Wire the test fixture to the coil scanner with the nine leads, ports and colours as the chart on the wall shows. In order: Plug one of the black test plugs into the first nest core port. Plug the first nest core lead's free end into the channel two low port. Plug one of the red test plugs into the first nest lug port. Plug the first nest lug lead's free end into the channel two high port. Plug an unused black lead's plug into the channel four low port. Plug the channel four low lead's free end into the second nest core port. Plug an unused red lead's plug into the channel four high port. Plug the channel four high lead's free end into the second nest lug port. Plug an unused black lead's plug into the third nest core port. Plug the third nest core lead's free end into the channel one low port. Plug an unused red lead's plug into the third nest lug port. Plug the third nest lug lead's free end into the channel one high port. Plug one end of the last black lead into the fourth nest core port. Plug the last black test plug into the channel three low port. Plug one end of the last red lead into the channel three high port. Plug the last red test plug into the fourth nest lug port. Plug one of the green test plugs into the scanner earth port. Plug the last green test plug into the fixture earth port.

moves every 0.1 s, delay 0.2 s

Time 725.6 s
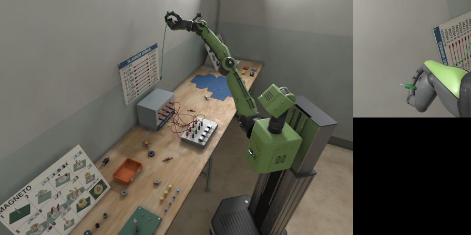C537 R493571614427434483435558549001t518534606i520555608m507545562r490544556e578631559

B500500442
R499500498t502509495 B500500451
B500500461
R498499498t502510495i500491495m500500501 B500500471
R498499498t502509495 B500500481
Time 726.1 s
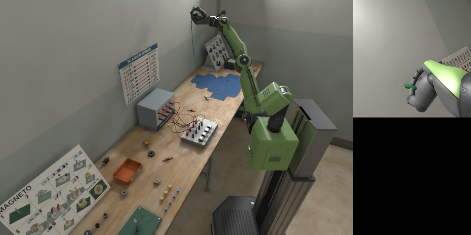C537 R527571638425433499447558562001t518534606i520555608m507545562r490544556e599632567

R498500498i501492496
R497500499t501509496
R498500499500500500500
hold
Ri502492495
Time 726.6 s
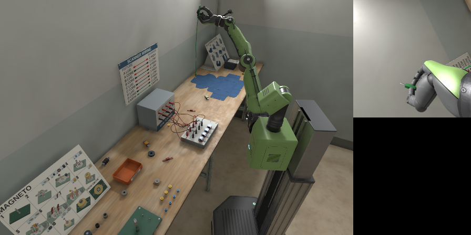C537 R532571641425434501449558563001t519534606i519555608m507545563r490544556e603632568

hold
hold
hold
hold
hold
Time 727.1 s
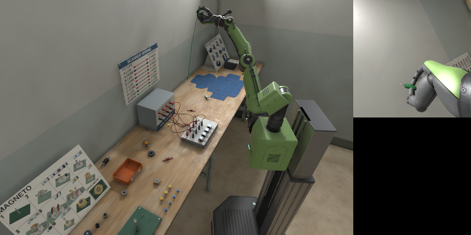C537 R532571641425434501449558563001t519534606i520555608m507545563r490544556e603632568

hold
hold
hold
hold
hold
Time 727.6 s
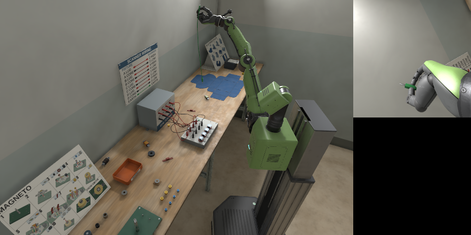C537 R532571641425434501449558563001t519534606i520555608m507545563r490544556e603632568

hold
hold
hold
hold
hold
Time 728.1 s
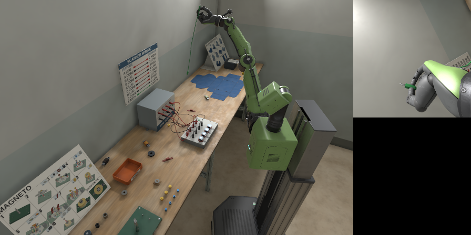C537 R532571641425434501449558563001t519534606i520555608m507545563r490544556e603632568

hold
hold
hold
hold
hold
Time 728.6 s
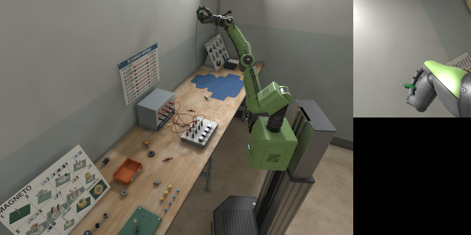C537 R533571641425434501449558563001t519534606i520555608m507545563r490544556e603632568

hold
hold
hold
hold
hold
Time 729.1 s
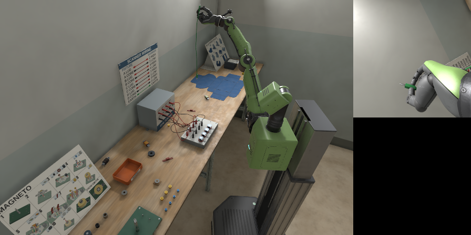C537 R532571641425434501449558563001t519534606i520555608m507545563r490544556e603632568

hold
hold
hold
hold
hold
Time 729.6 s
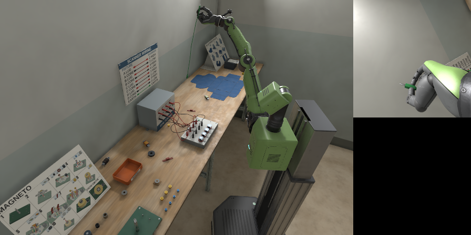C537 R532571641425434501449558563001t519534606i520555608m507545563r490544556e603632568

hold
hold
hold
hold
hold
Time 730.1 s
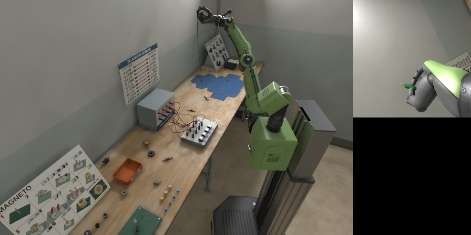C537 R533571641425434501449558563001t519534606i520555608m507545563r490544556e603632568

hold
hold
hold
hold
hold
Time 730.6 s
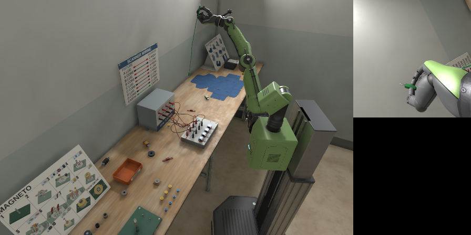C537 R532571641425434501449558563001t519534606i520555608m507545563r490544556e603632568

hold
hold
hold
hold
hold
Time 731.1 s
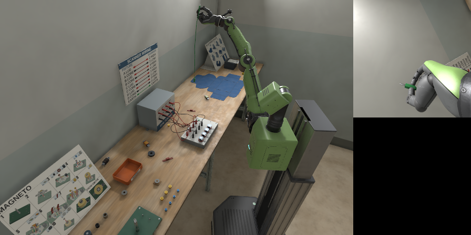C537 R532571641425434501449558563001t519534606i520555608m507545563r490544556e603632568

hold
hold
hold
hold
hold
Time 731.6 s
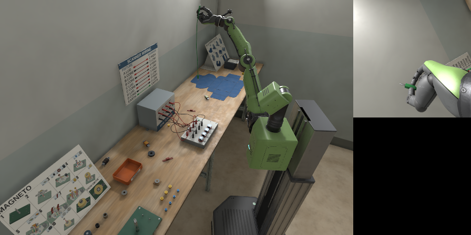C537 R533571641425434501449558563001t519534606i520555608m507545563r490544556e603632568

hold
hold
hold
hold
hold
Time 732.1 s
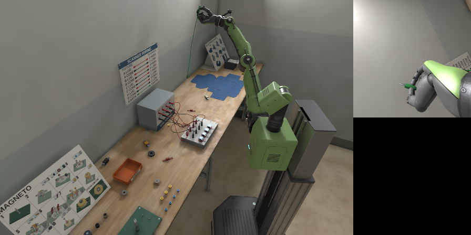C537 R532571641425434501449558563001t519534606i520555608m507545563r490544556e603632568

hold
hold
hold
hold
R499512507498499499500
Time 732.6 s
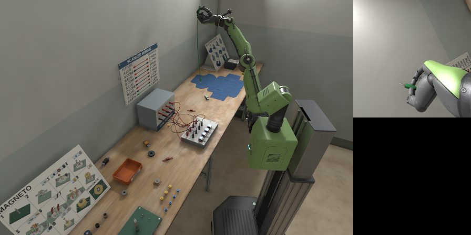C537 R532571641425434501449558563001t519534606i520555608m507545563r490544556e603632568

R498525514496499498500
R498537522495498497500
R498544525494498497500
R498547525494499497500
R498548524493499496500
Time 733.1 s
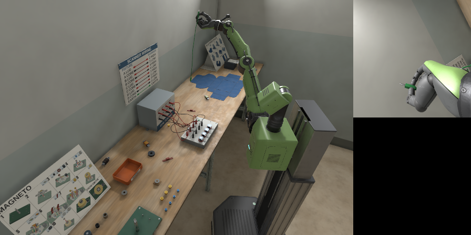C537 R532586649423437504450565558001t519534606i520555608m507545563r490544556e604638573

R499549523493500496500
R499548522493500497500
R499548519493499497500
R500546516494499497500
R500540511495498497500
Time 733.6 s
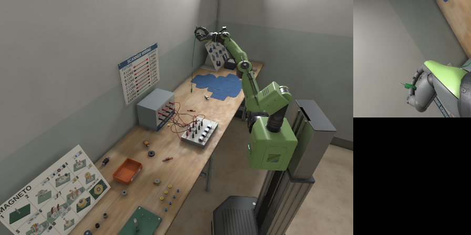C537 R531613662419442511453574548001t519534606i520555608m507545563r490544556e604649579

R499533506496497498500
R498524502497497498500
R499518500497497498500
R498514499498497498500
R498513498499497498500
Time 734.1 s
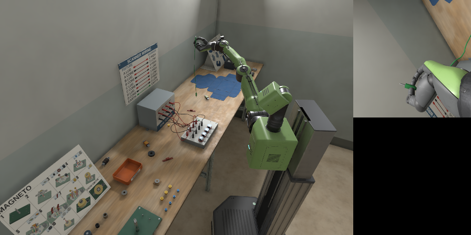C537 R530630666416447511455580540001t519534606i520555608m507545563r490544556e605656582

R498513497499497498500
R498513497498497499500
R497514496498496499500
R497516494499495498500
R495521490498492497500
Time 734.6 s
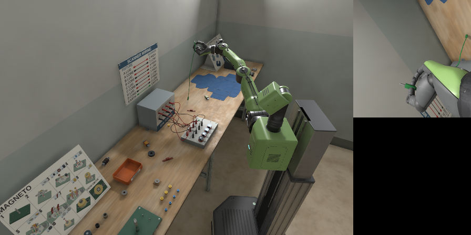C537 R529638664414449507455582535001t519534606i520555608m507545563r490544556e606660584

R493526485498489497500t502509496i501491494
R491530479498486497500
R490532473497484496500
R489533468497482496500i500490493
R490534466497481497500
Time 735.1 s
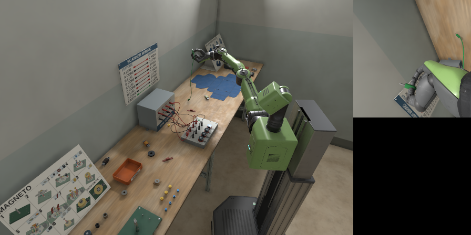C537 R525653654412454490453586521001t519534606i521555608m507545563r490544556e607665585

R491535464497481497500t502512494i502488492
R491535462497481497500t502514493i503488492
R491536461496481497500t501516492i503486491
R492537460495482497500t502517491i504484489
R493538461494483498500t502519489i504483487
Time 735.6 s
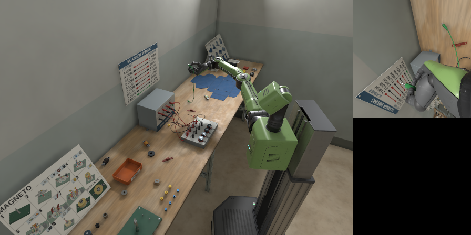C537 R520672634418457463455589499000t520535606i519555608m507545563r490544556e609674587

R493539462494485498500
R494540463493487497500t502517491i504484489
R494541465492489496500t502518490i504483488
R494544466492491496500t502518489i504482487
R495545467492493495500t502517490i504484488m500500499
